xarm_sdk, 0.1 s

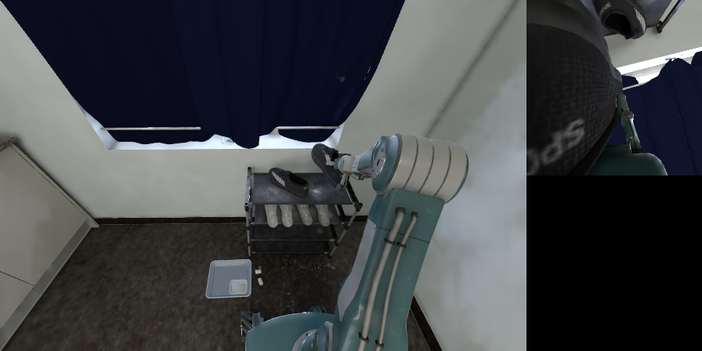R 636 -209 960, 80 16 -58, -2 97 23, 6. Base. Head -6 43. Camera 25 145 1488, 73 -7 -68, -10 -100 0
arm.set_servo_cartesian([636.0, -209.5, 959.7, 158.4, 51.2, 164.1])
arm.set_gripper_position(74)
base.move(0.0, 0.0, 0.0)
head.move(-5.7, 42.9)

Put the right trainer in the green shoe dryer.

arm.set_servo_cartesian([601.0, -181.4, 989.7, 158.4, 51.1, 165.0])
arm.set_gripper_position(2)
base.move(0.0, -0.2, 0.0)
